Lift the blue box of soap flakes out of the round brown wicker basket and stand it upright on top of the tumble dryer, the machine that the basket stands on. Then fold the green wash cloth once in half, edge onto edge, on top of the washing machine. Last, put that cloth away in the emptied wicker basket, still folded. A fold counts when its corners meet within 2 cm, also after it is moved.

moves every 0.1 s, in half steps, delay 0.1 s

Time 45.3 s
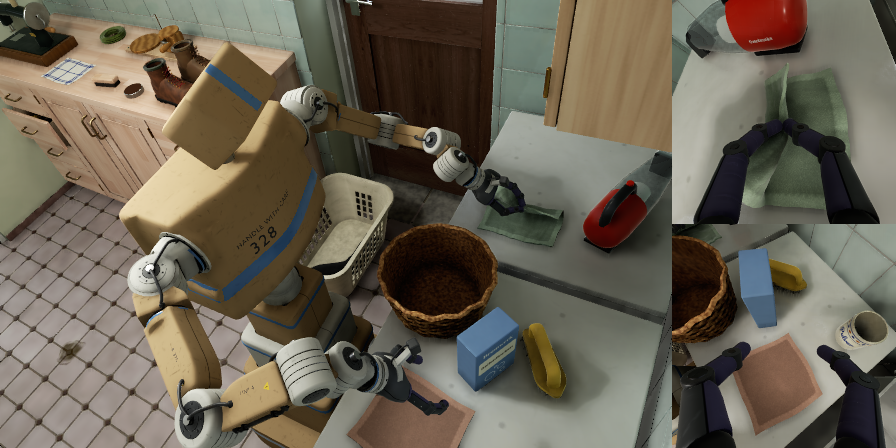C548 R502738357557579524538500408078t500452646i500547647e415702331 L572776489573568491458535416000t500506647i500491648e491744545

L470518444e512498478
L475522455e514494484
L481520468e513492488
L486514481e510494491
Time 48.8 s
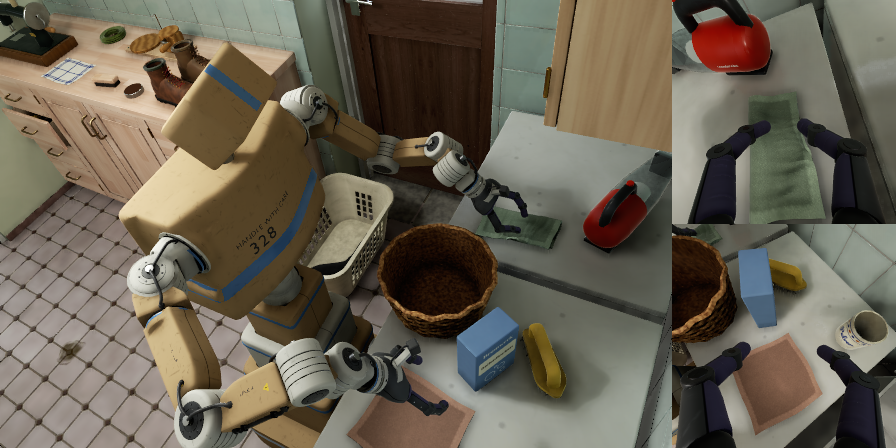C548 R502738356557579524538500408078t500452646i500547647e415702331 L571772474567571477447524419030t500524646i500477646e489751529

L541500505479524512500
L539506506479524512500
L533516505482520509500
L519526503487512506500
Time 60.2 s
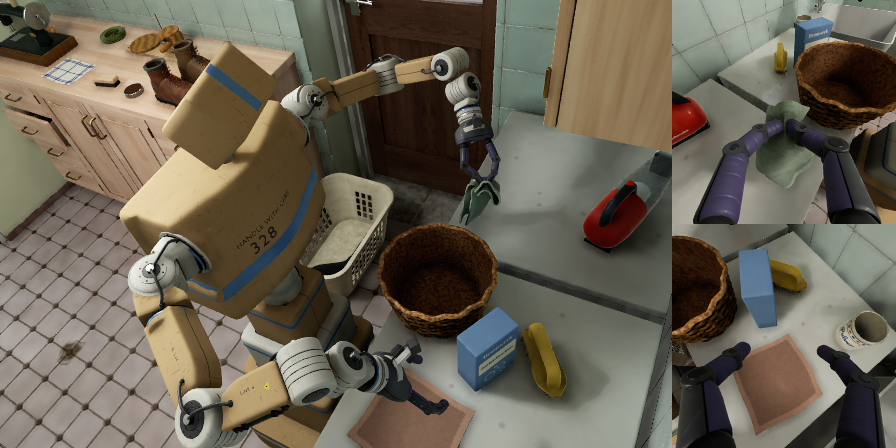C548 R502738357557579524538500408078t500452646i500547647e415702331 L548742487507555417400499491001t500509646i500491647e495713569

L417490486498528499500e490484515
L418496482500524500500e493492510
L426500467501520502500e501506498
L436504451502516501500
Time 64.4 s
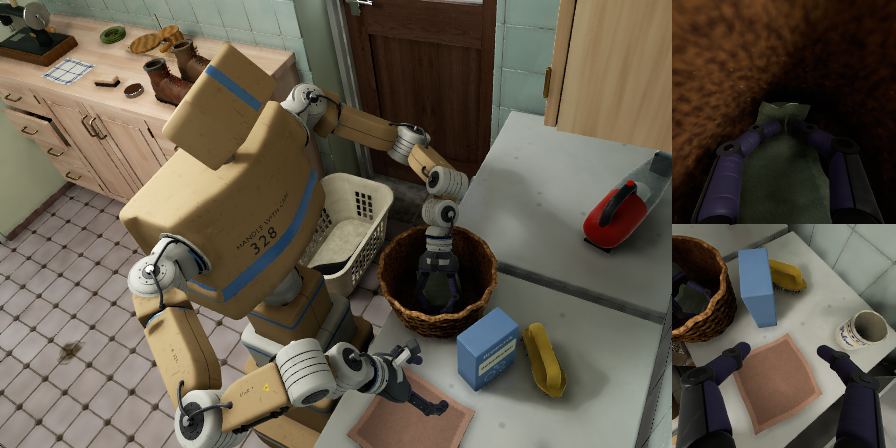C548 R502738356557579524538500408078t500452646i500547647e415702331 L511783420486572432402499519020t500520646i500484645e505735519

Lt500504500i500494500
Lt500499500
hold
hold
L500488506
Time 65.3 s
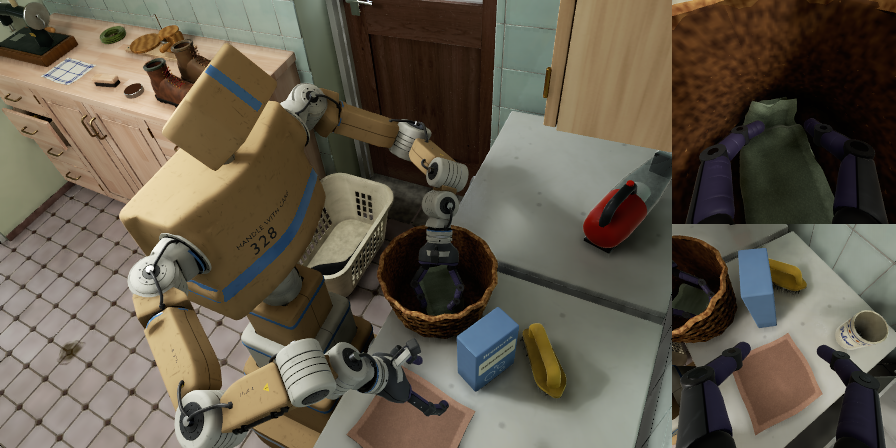C548 R502738356557579524538500408078t500452646i500547647e415702331 L512777423486572432402500519046t500532646i500469646e506733522

L506428538
L507426540e520454528
L505424540e521444531
L506426542e519440536
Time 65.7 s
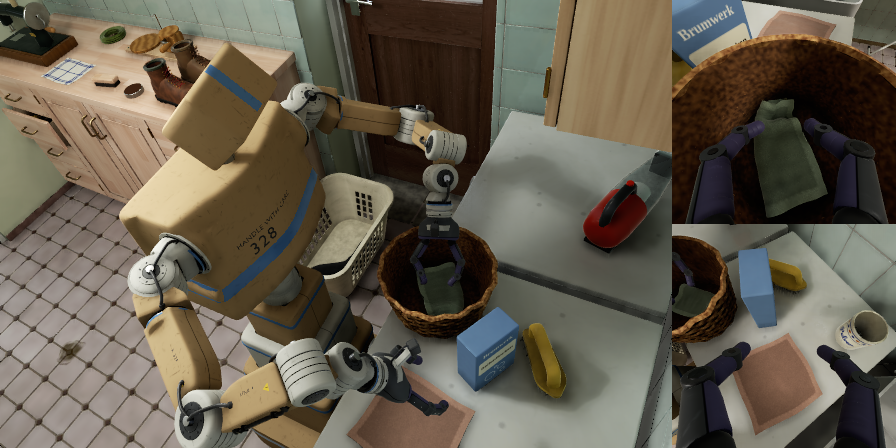C548 R502738356557579524538500408078t500452646i500547647e415702331 L514762431487572432402500519046t500531646i500469646e510726527

L506428544498502501500e513444540
L507432546496502501500e509446545
L507434546494500502500e502454545
L505444540494500502500
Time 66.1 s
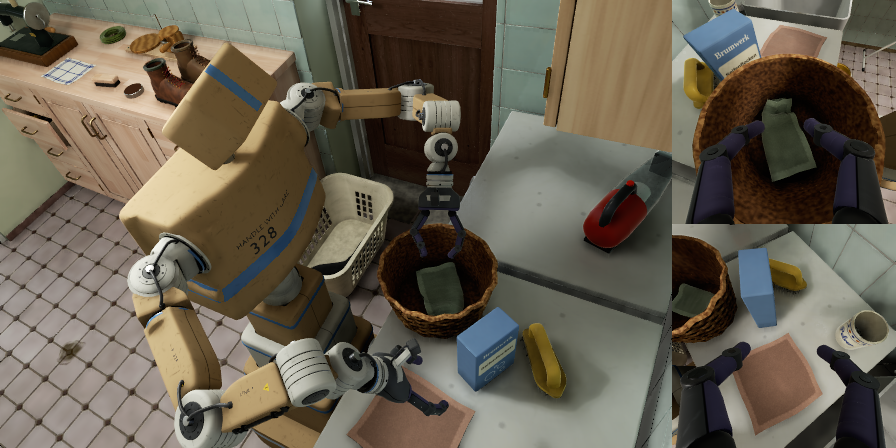C548 R502738356557579524538500408078t500452646i500547647e415702331 L516748440486571431402500519046t500531646i500469646e513714537

L505456532494500502500
L502472522
hold
L499494502
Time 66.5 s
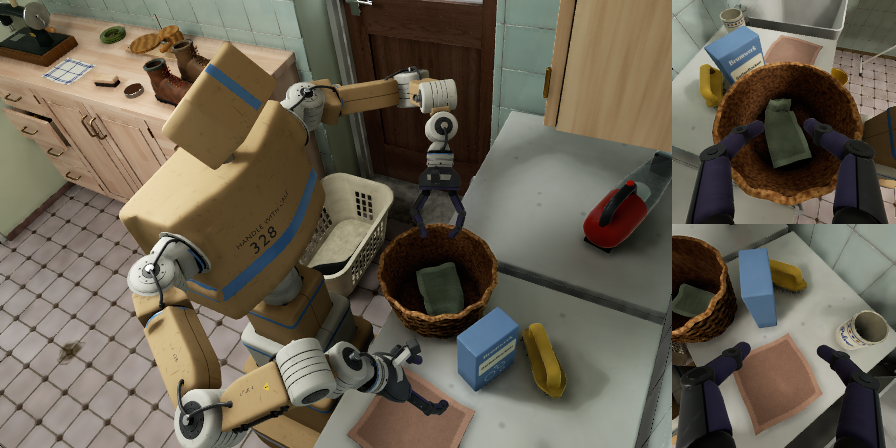C548 R502738357557579524538500408078t500452646i500547647e415702331 L517740446486569428402500519046t500531646i500469646e511710544

hold
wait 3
L496498499
hold
hold
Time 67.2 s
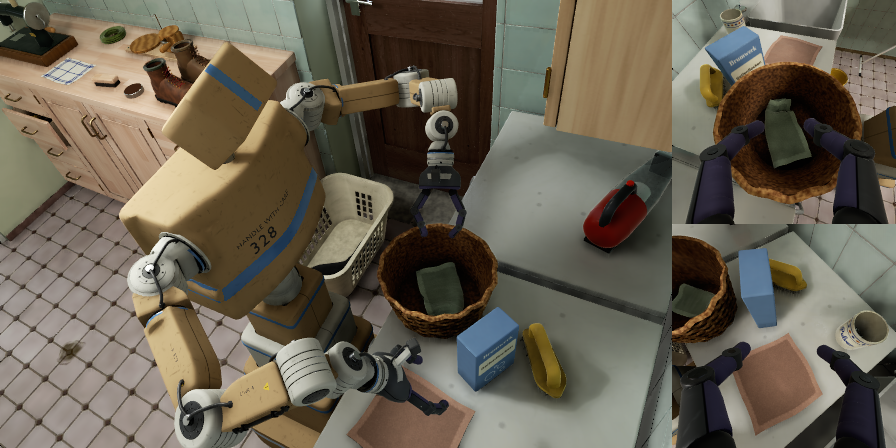C548 R502738357557579524538500408078t500452646i500547647e415702331 L517740446486569429402500519046t500531646i500469646e511709544

hold
L492510486502500499500
L485524469506500498500e511502466
L481534455510500497500e516496452
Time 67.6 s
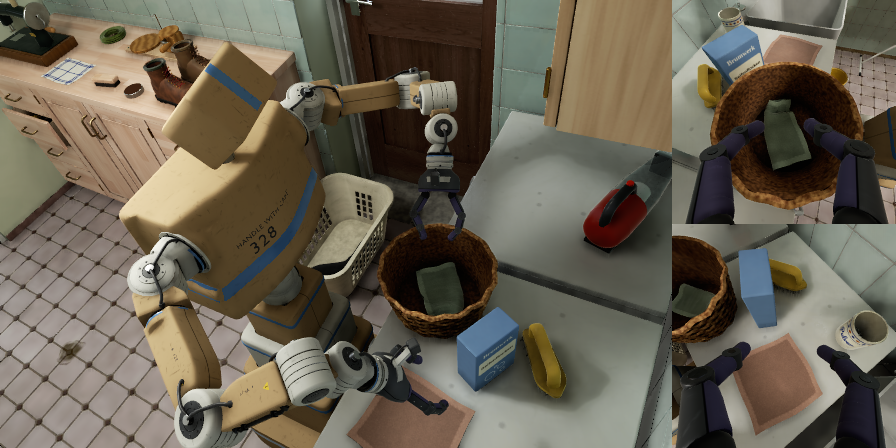C548 R502738357557579524538500408078t500452646i500547647e415702331 L516742444486569429402500519046t500531646i500469646e512710543

L477538448512500497500e516500439
L476542444512500497500e513508430
L476544444514500498500
L477544446516500498500
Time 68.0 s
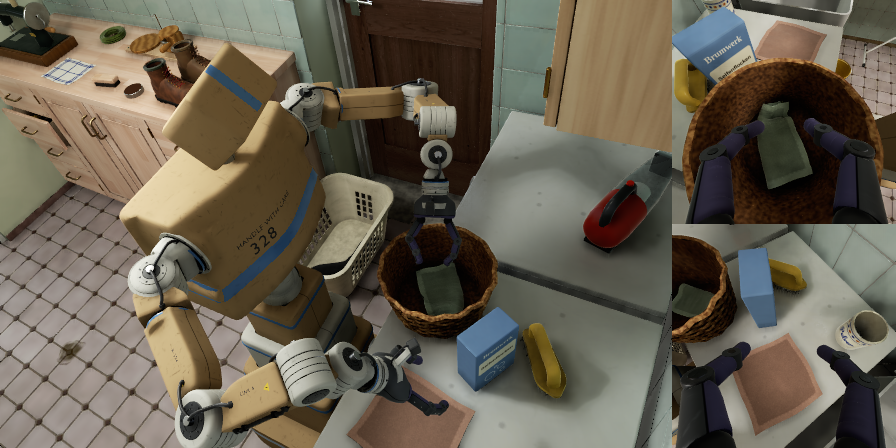C548 R502738356557579524538500408078t500452646i500547647e415702331 L512751433487575435402500520046t500531646i500469646e515710531

L479544446517500495500
L480544445521500494500
L483542449525500493500e494478398
L486536458526500495500e491468409
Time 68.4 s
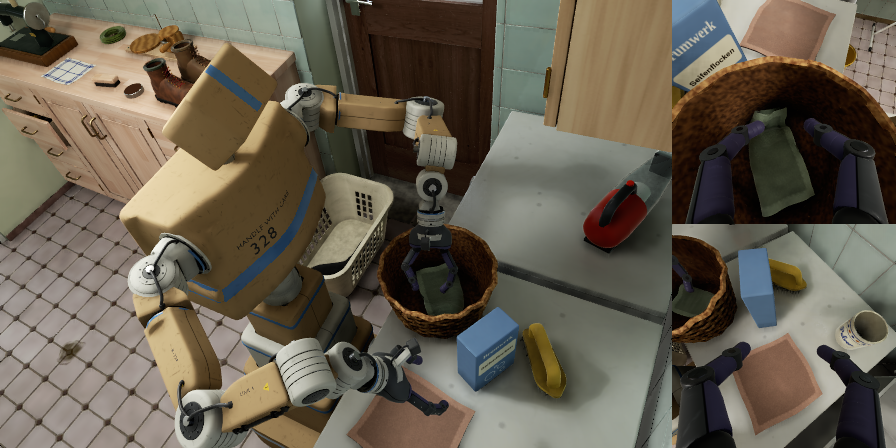C548 R502738356557579524538500408078t500452646i500547647e415702331 L508761422488584447402499520046t500531646i500469646e515711513

L491524469521498494500e489468424
L496512487
hold
hold
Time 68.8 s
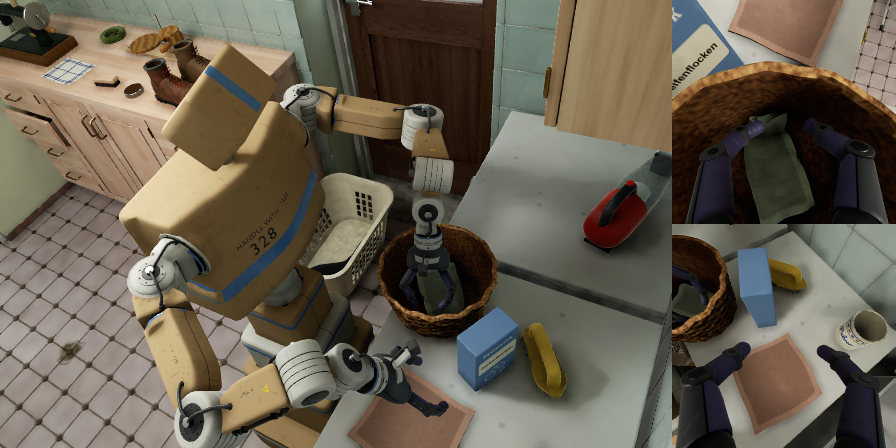C548 R502738356557579524538500408078t500452646i500547647e415702331 L507766416491590458402500519046t500531646i500469646e514706499

hold
hold
hold
L506510513494494502500t500496500i500504500
L514524527488488501500
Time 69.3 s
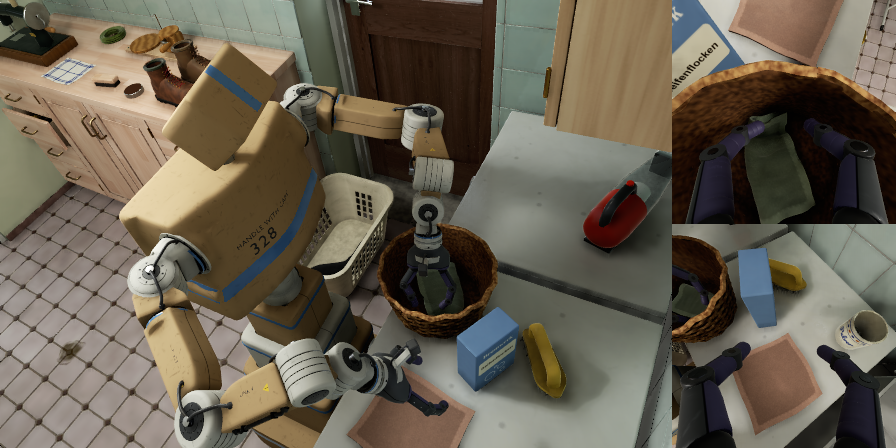C548 R502738356557579524538500408078t500452646i500547647e415702331 L507766416491590457402500519046t500531646i500469646e514706499

L522536540484484502500t500496500i500504500
L524540541482482501500t500496500i500504500
L520542536484484500500t500496500i500504500
L516546529486486502500t500495499i500508498
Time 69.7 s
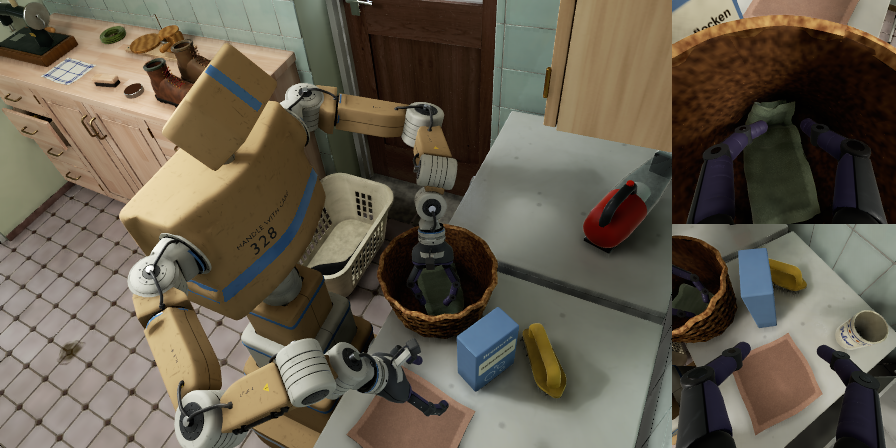C548 R502738356557579524538500408078t500452646i500547647e415702331 L511773422495585448400500509037t500527646i500473646e514714512

L509544518490492501500t500498500i500502500
L503538510t500493498i500510497
L499522504t500500501i500499501
Lt500501501i500498501
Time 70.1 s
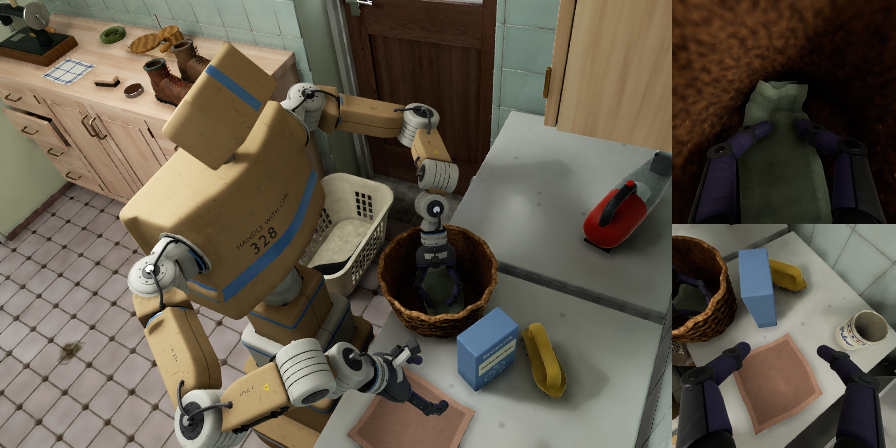C548 R502738356557579524538500408078t500452646i500547647e415702331 L514782426498581442400500503027t500522645i500479645e512723521

hold
hold
Lt500501500
L498500501
L498504501
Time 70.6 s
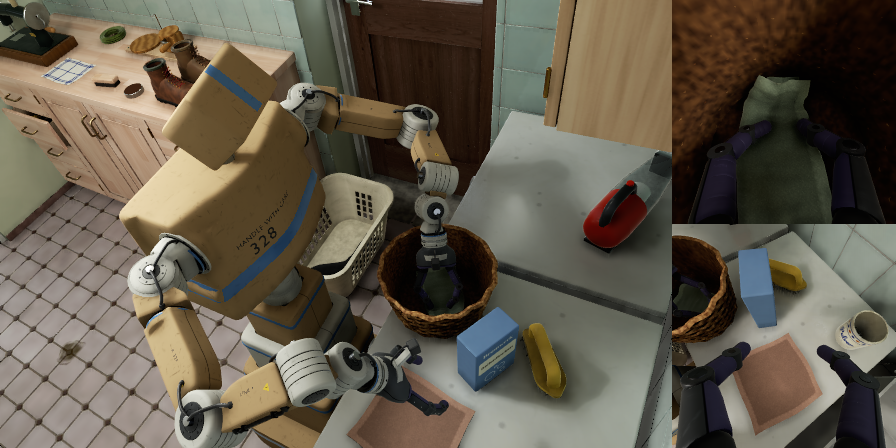C548 R502738356557579524538500408078t500452646i500547647e415702331 L514783426498581442400500503029t500523646i500477646e512723521

L499506502
L499506502
L499506502
L499508502
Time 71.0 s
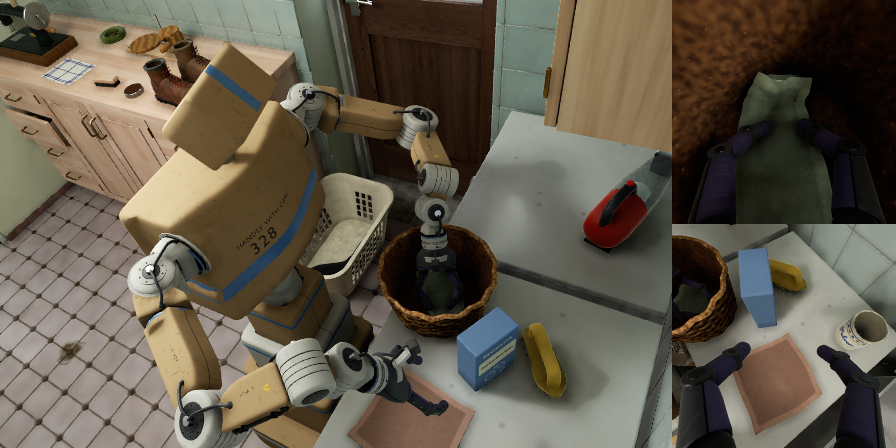C548 R502738356557579524538500408078t500452646i500547647e415702331 L514785426498581442400500503029t500523646i500477646e511724521

L499510502
L499496502i500499501
hold
hold
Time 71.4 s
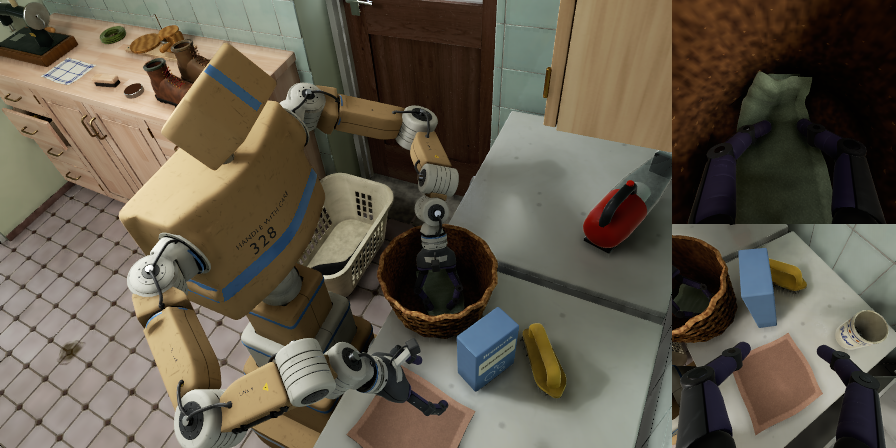C548 R502738356557579524538500408078t500452646i500547647e415702331 L514785426498581441400500503029t500523646i500477646e511724521

hold
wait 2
Lt500496500i500504500
Li500505500
Lt500495500i500505500
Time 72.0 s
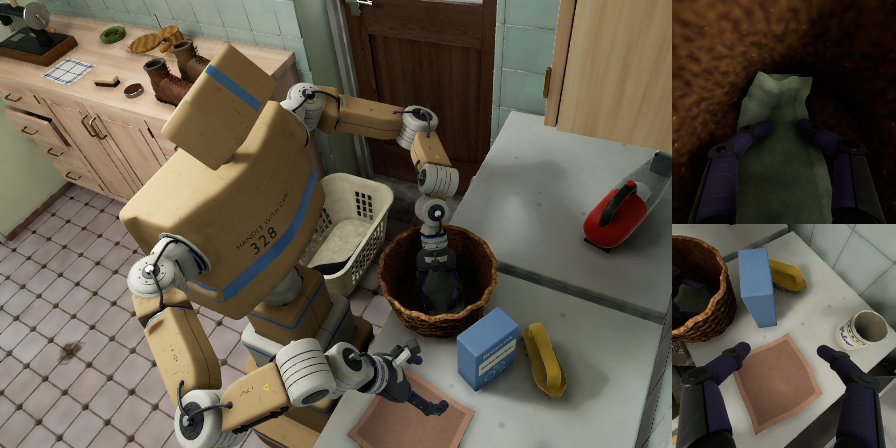C548 R502738356557579524538500408078t500452646i500547647e415702331 L514785426498581442400500503027t500522646i500478647e511724521

Lt500495500i500505500
Lt500495500i500505500
Lt500495500i500506500
Lt500495500i500506500
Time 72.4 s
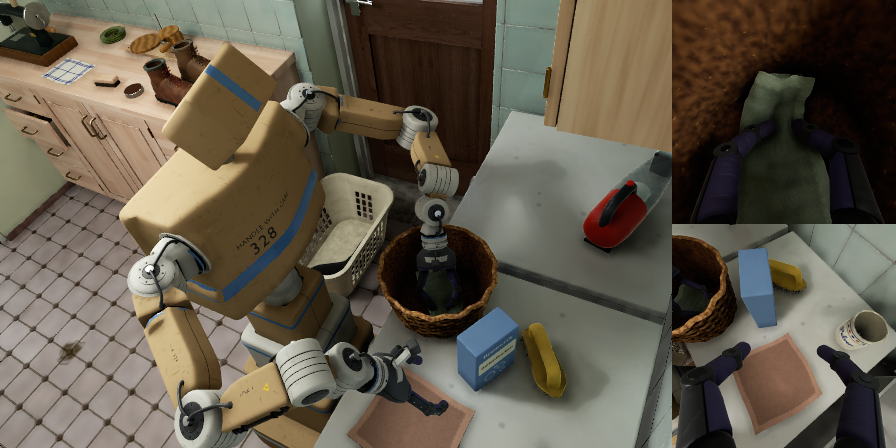C548 R502738356557579524538500408078t500452646i500547647e415702331 L514785426498581442400500503016t500516646i500483647e511724521

Lt500495500i500506500
Lt500495500i500506500
Lt500495500i500507499
Lt500494500i500507499
Lt500494500i500508499
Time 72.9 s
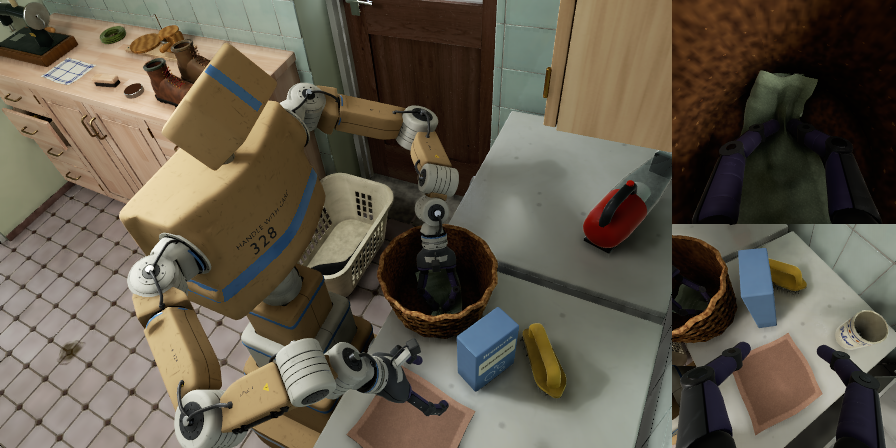C548 R502738356557579524538500408078t500452646i500547647e415702331 L514785426498581441400500503007t500512647i500488648e511724521

Lt500495498i500508497
Lt500486493i500521490
Lt500478488i500532482
Lt500476487i500535479
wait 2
L497492505
L498482507
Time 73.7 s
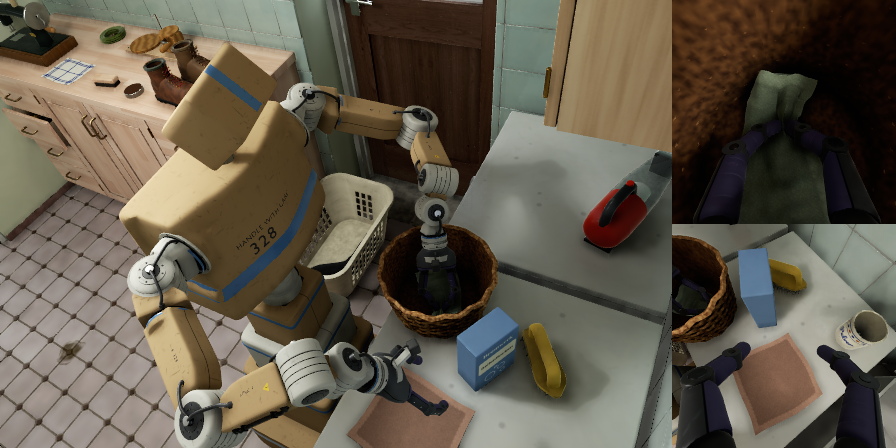C548 R502738356557579524538500408078t500452646i500547647e415702331 L514785426498581441400500503002t500508646i500490648e511724521

L498474507
L498470507
L498472507
L496472509
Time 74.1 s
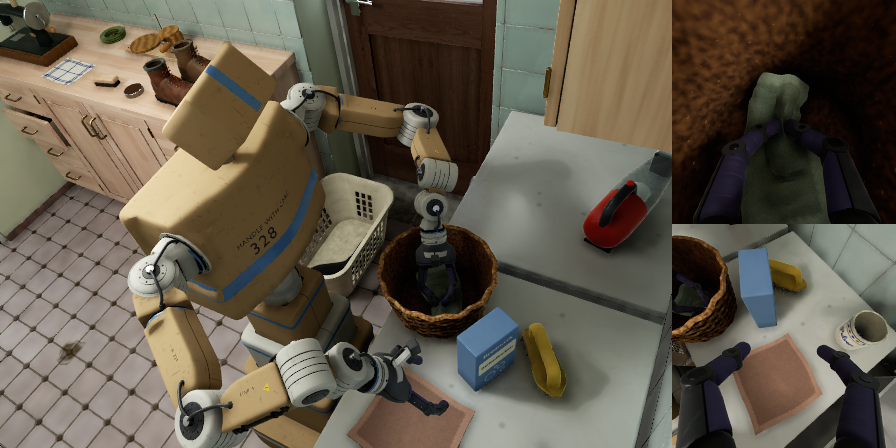C548 R502738356557579524538500408078t500452646i500547647e415702331 L514781427499581442400500502002t500508646i500490648e512722522

L498472509
L498476507
L499484504
L499492502
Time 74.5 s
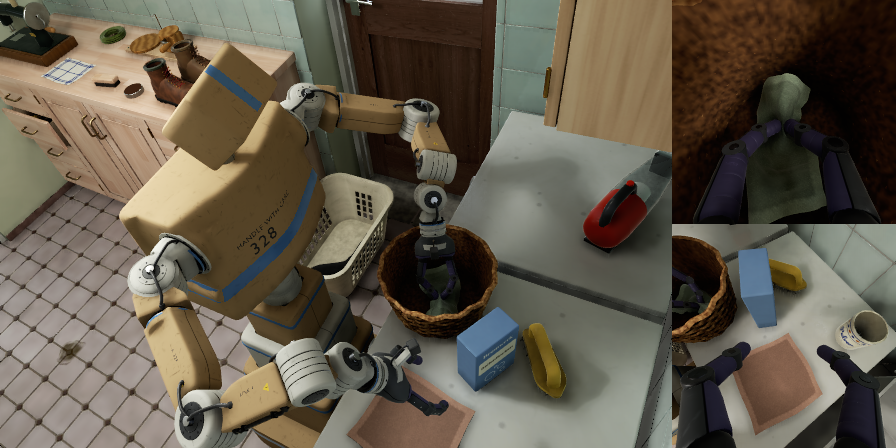C548 R502738356557579524538500408078t500452646i500547647e415702331 L514776428499581441400500503002t500508646i500490648e513720523

hold
hold
L496504501506498500500
L495510504511496501500e498506471
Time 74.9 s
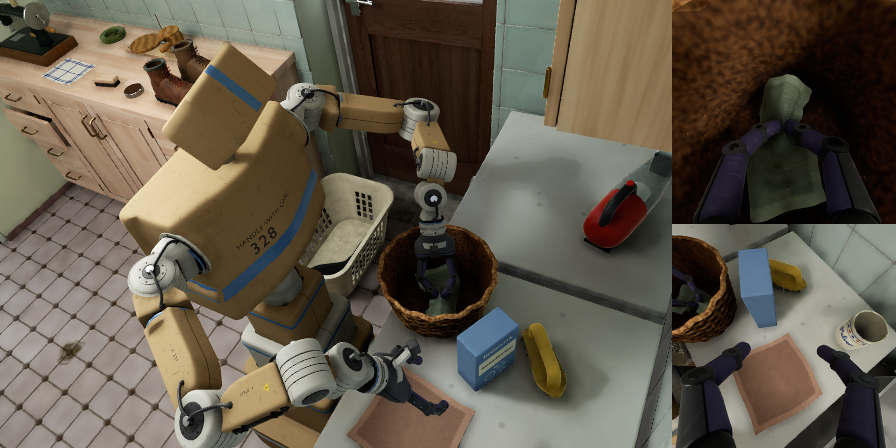C548 R502738356557579524538500408078t500452646i500547647e415702331 L514775429498581442400500502002t500508646i500490648e513719523

L499514504512496499500e497510474
L504514507510496499500
L510512507508496500500
L510508507506498500500
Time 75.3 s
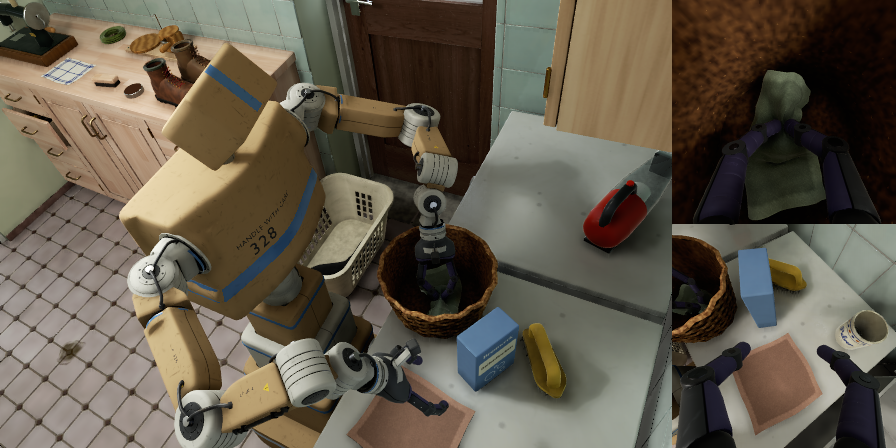C548 R502738356557579524538500408078t500452646i500547647e415702331 L514779430500586449400500499002t500508646i500490648e513720519

L506504507
hold
hold
hold
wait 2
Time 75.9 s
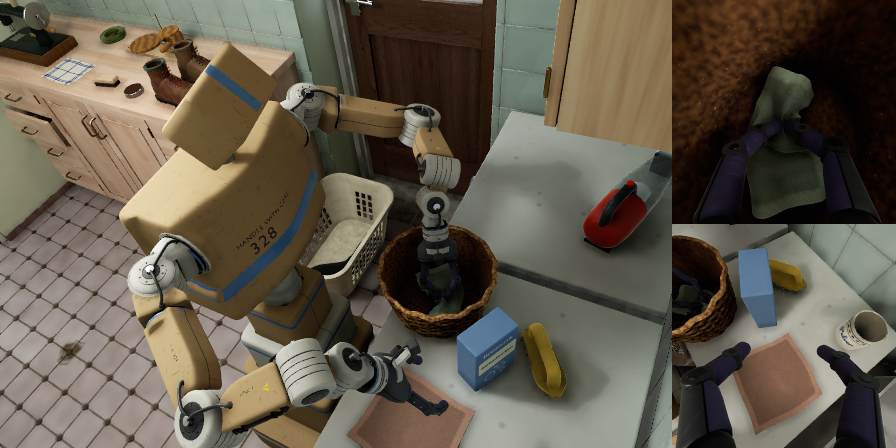C548 R502738356557579524538500408078t500452646i500547647e415702331 L516780430500587450400500499002t500508646i500490648e513720518

L501496502
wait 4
Lt500484491i500526485
Lt500503497i500504495
Lt500519500i500484499
Lt500523500i500478499
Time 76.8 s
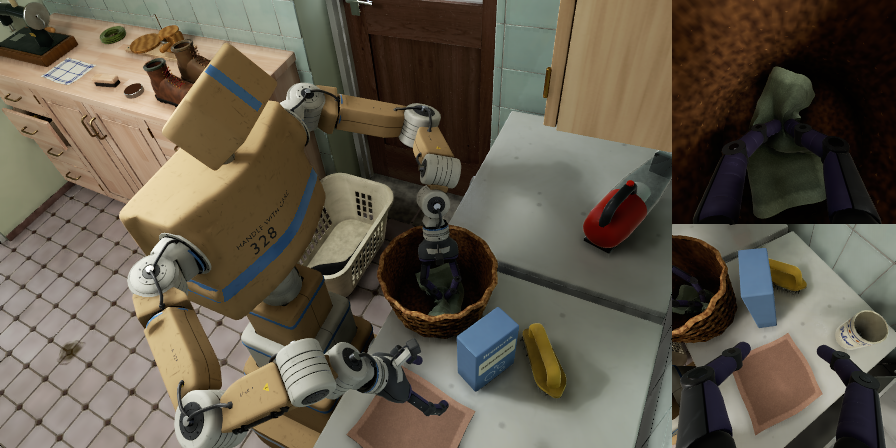C548 R502738356557579524538500408078t500452646i500547647e415702331 L516780430500587450400500499003t500509646i500490647e513720518

Lt500522501i500476501
Lt500509500i500488500
Lt500501500i500496500
Li500501500
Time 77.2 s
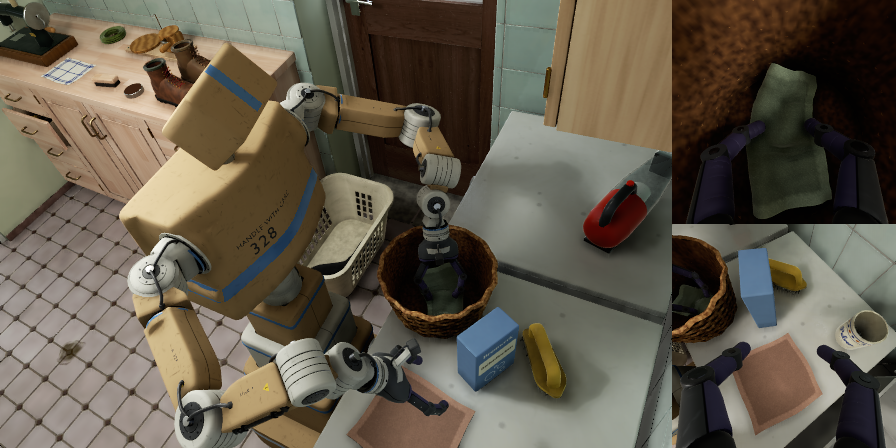C548 R502738356557579524538500408078t500452646i500547647e415702331 L516780430500587450400500499048t500533646i500469646e513720518

hold
hold
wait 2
L498484501e498504494
L496464499e496510485
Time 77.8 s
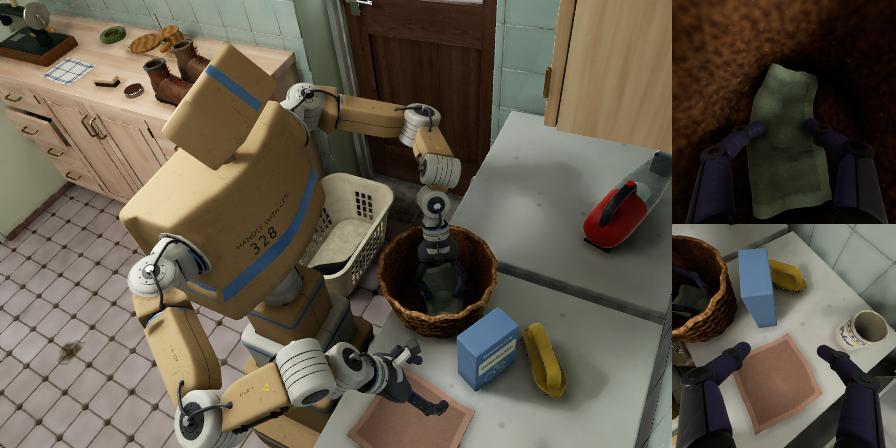C548 R502738356557579524538500408078t500452646i500547647e415702331 L516780430500587450400500499045t500531646i500470646e513720518

L490452493500502500500e491520469
L484450482500508500500e492512458
L479456471500512500500e500492454
L471462463500516500500e503474453
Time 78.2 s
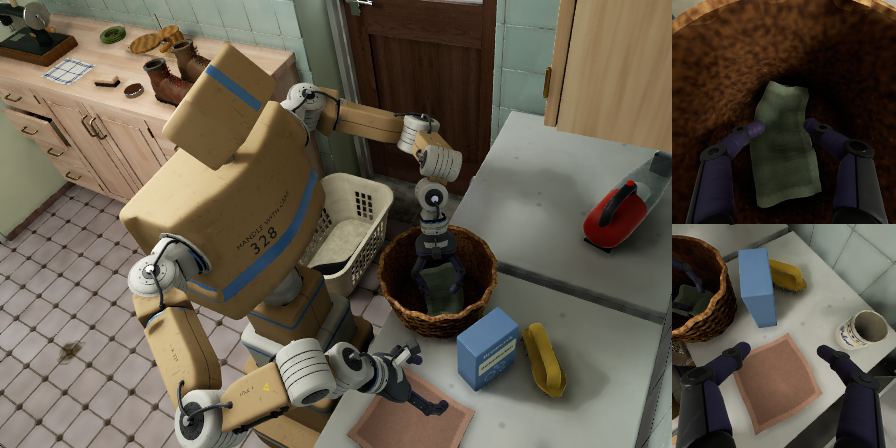C548 R502738356557579524538500408078t500452646i500547647e415702331 L514770427499587450400500502045t500531646i500470646e512723514

L469470463500514500500e504470455
L472472466500512500500e502474462
L480482481500508500500e501484475
L490490493
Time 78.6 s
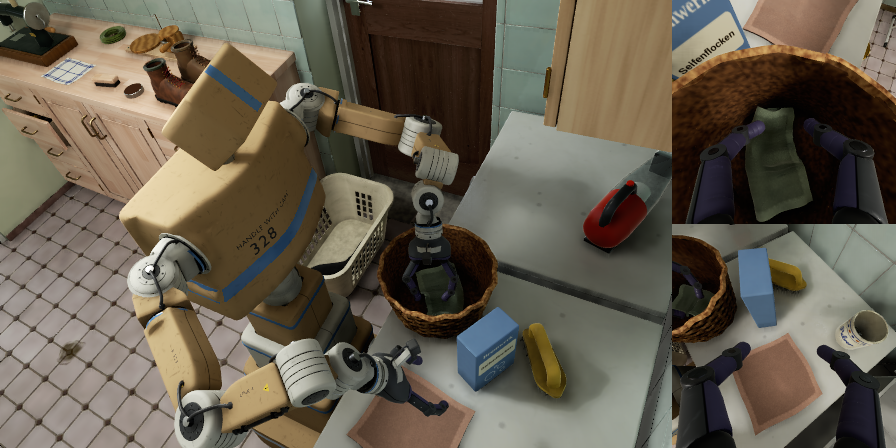C548 R502738356557579524538500408078t500452646i500547647e415702331 L508765420494587450401500512045t500531646i500470646e512718505

hold
hold
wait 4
L499498504
hold
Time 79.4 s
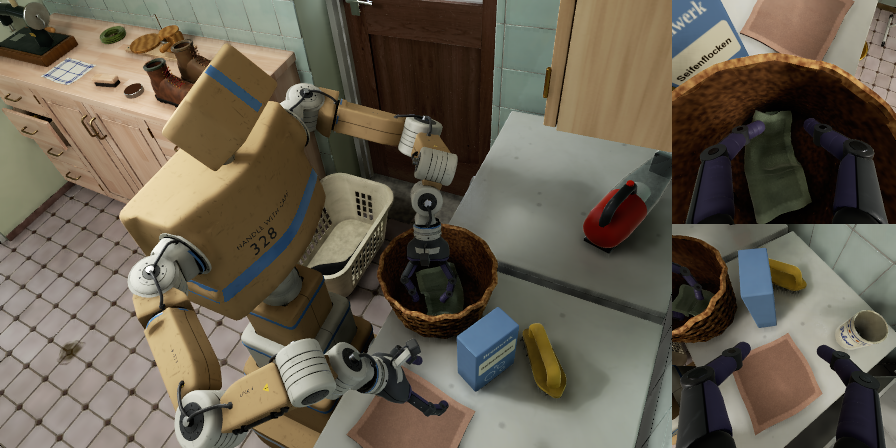C548 R502738356557579524538500408078t500452646i500547647e415702331 L508764419493587451401500513045t500531646i500470646e512717504

hold
hold
L499478496500504500500
L499456488500508500500
L498438480500510500500
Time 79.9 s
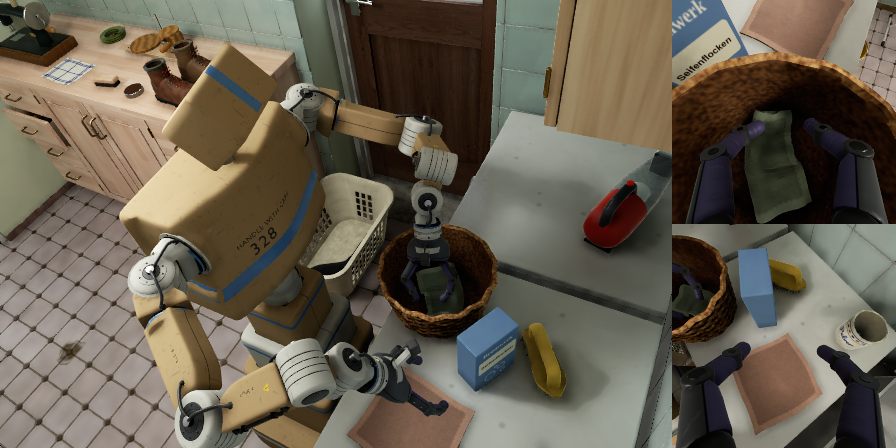C548 R502738356557579524538500408078t500452646i500547647e415702331 L508763419493587451401500514045t500531646i500470646e513716503

L495436474500510500500e506430471
L491444459502510499500e498424457
L487460446504510499500e488426441
L489476445504510499500e481438441
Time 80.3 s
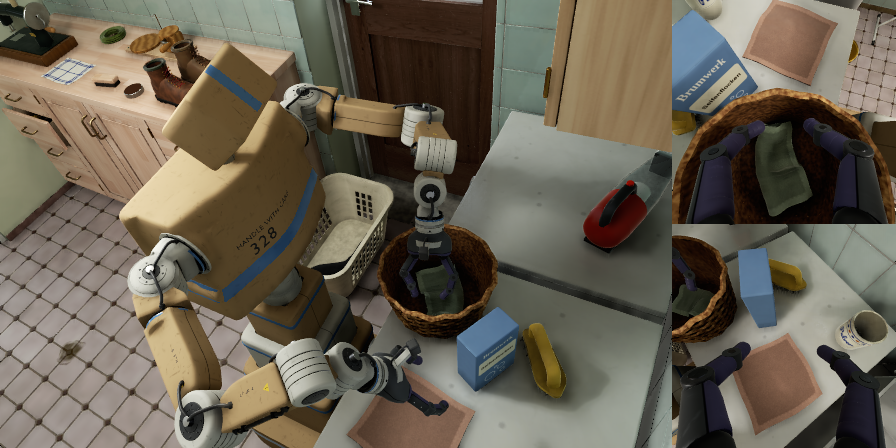C548 R502738356557579524538500408078t500452646i500547647e415702331 L507751413489587452402500521045t500531646i500470646e514702497

L491484455503508497500e479452448
L495490476e487474468
hold
hold
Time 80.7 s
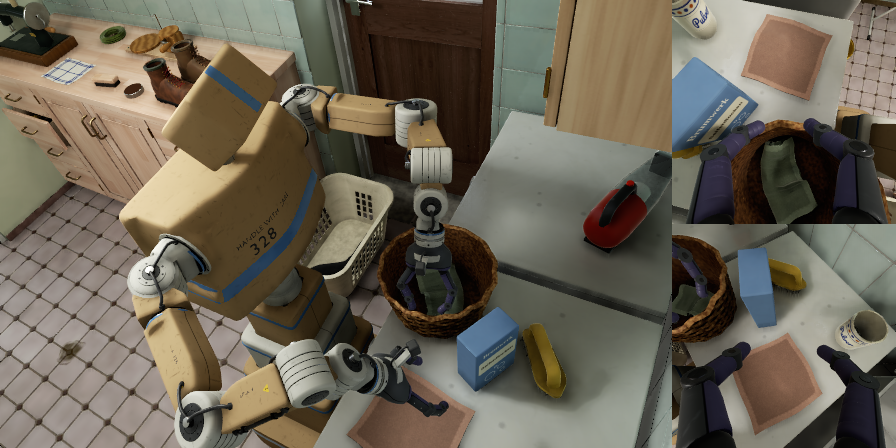C548 R502738356557579524538500408078t500452646i500547647e415702331 L505748403488589455404500526045t500531646i500470646e510692487

hold
L504502522496498501500t500495500i500505500e511504526
L509508541492494502500e524516556
L515516560488492503500t500495500e529540579
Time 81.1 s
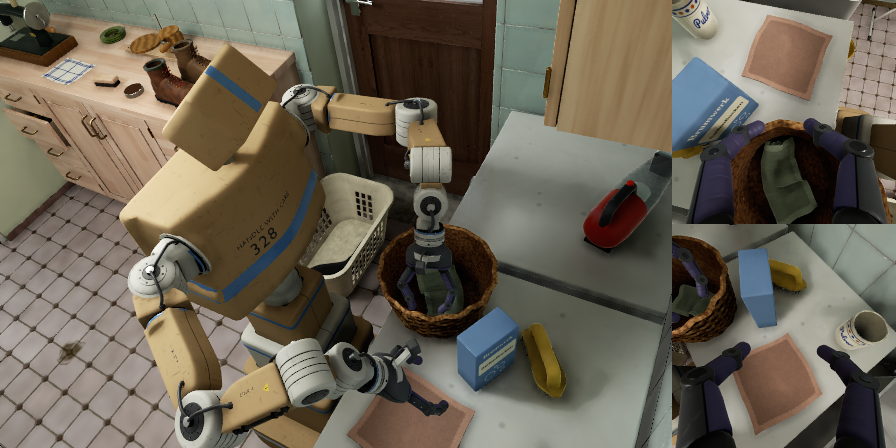C548 R502738356557579524538500408078t500452646i500547647e415702331 L506748404488588454403500526044t500530646i500470646e511692489

L517520566487492504500t500496500i500504500e523556583
L515532562488488503500t500494499i500508499e513572575
L514546548490486503500t500498500i500502500e502572560
L510558537492484502500t500492498i500510497
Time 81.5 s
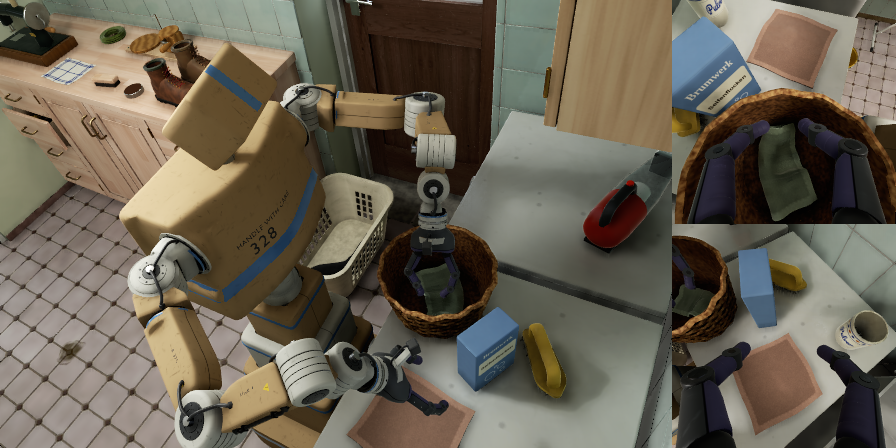C548 R502738356557579524538500408078t500452646i500547647e415702331 L510753416490583446402500519031t500524646i500476646e516703506

L508560529492484500500t500501501i500498501
L508566527494484500500i500498501
L508566523494486500500t500504501
L505566517494490502500
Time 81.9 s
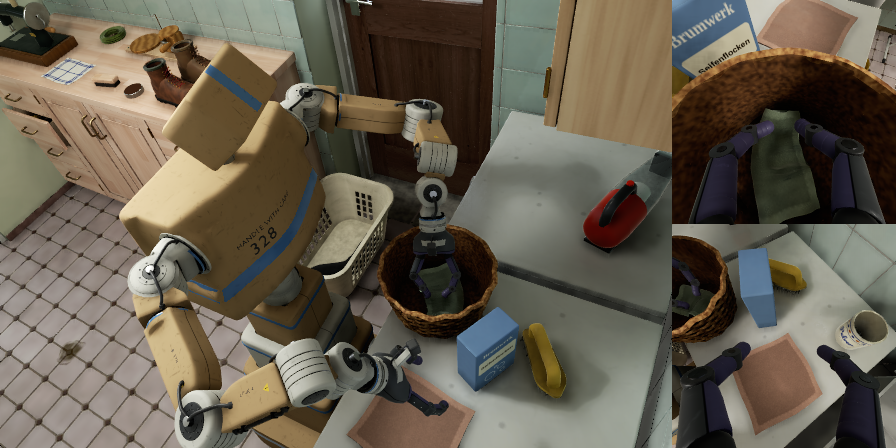C548 R502738356557579524538500408078t500452646i500547647e415702331 L512766422496580441400500507026t500522646i500479646e514716517

L501562512496494501500
L500550506
L499538502
L498520501
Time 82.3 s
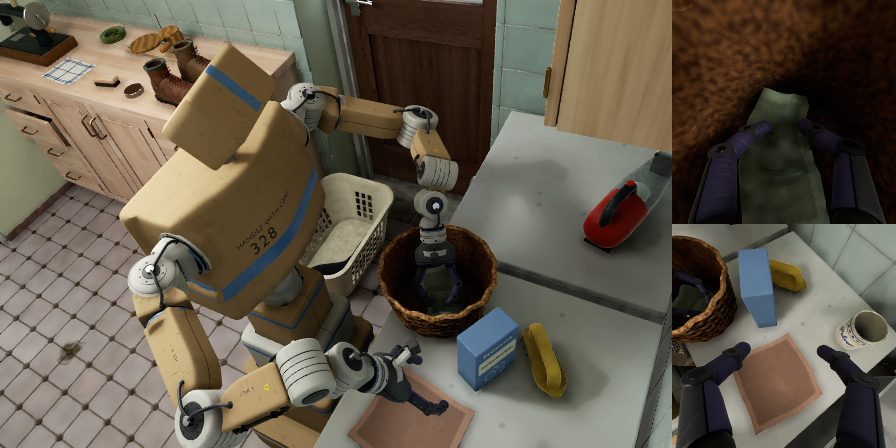C548 R502738356557579524538500408078t500452646i500547647e415702331 L513779425498579439400499502029t500523646i500478647e511724522

hold
hold
hold
L499500502
L499506502
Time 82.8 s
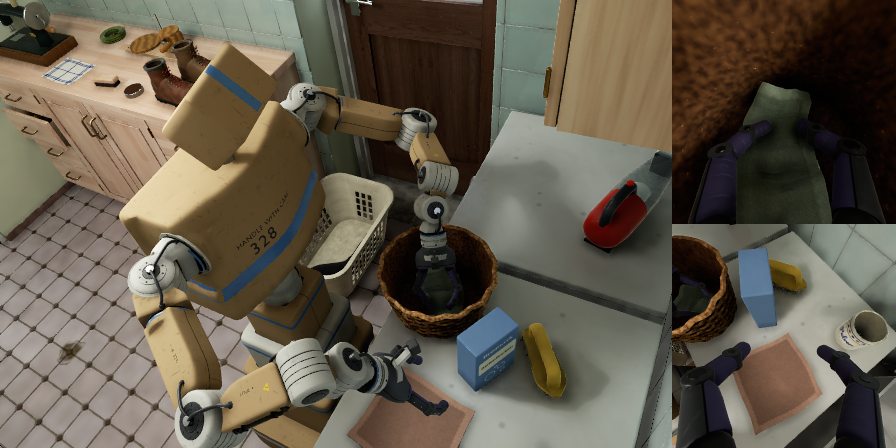C548 R502738356557579524538500408078t500452646i500547647e415702331 L513782424498579438400499502029t500523646i500477647e510726522

L499508502
L498508501
L498508501
L499508502
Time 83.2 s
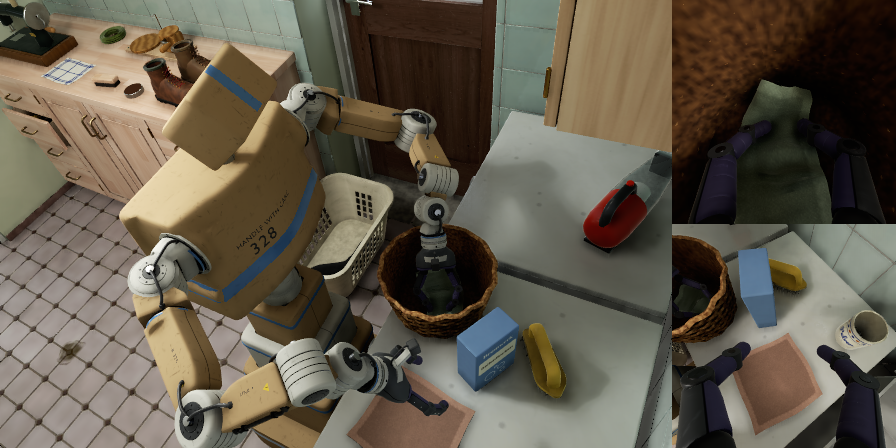C548 R502738356557579524538500408078t500452646i500547647e415702331 L513784424498579438400499502029t500523646i500477647e510727522

L499508502
L499508502
L499510502i500499500
L499496502
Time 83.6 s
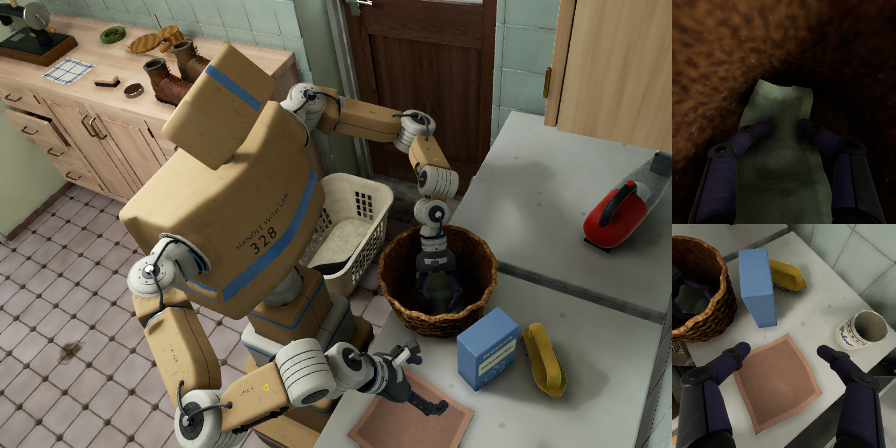C548 R502738356557579524538500408078t500452646i500547647e415702331 L513785424498578438400500502029t500523646i500478646e509728522

hold
hold
hold
hold
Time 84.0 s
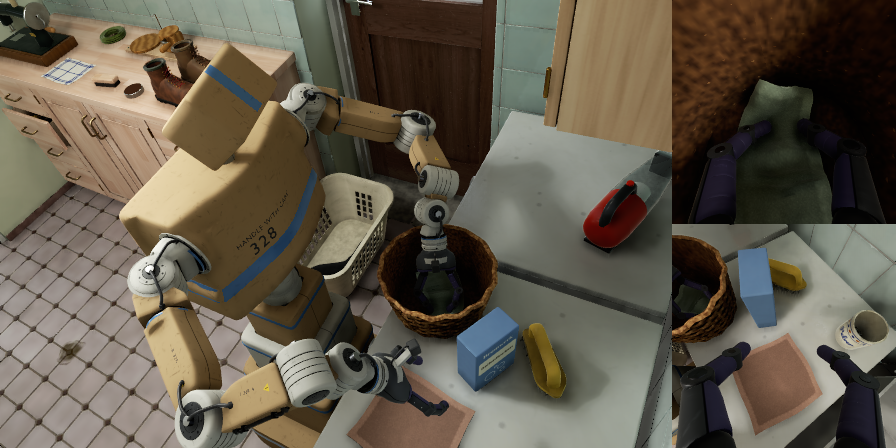C548 R502738356557579524538500408078t500452646i500547647e415702331 L513785424498579438400499502029t500523646i500478646e510728522

Li500498501
Lt500495500i500504500
hold
Lt500495500i500505500
Lt500495500i500504500
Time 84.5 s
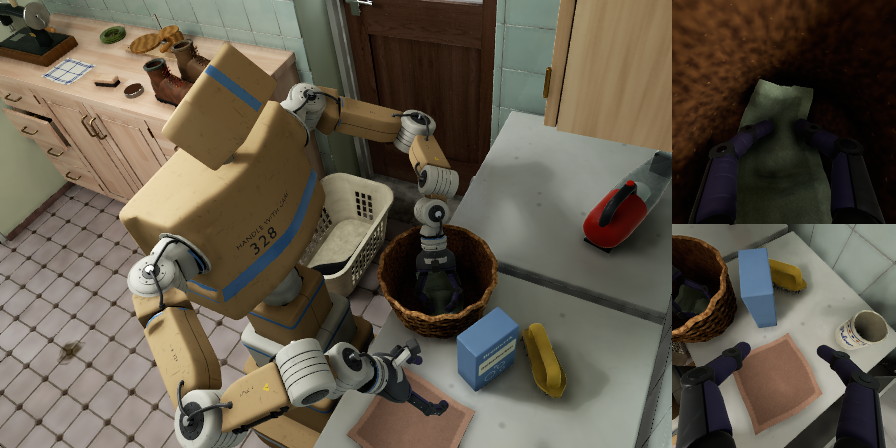C548 R502738356557579524538500408078t500452646i500547647e415702331 L513785424498579438400499502023t500519646i500480646e510728522

Lt500495500i500504500
Lt500495500i500505500
Lt500495500
Lt500495500i500505500
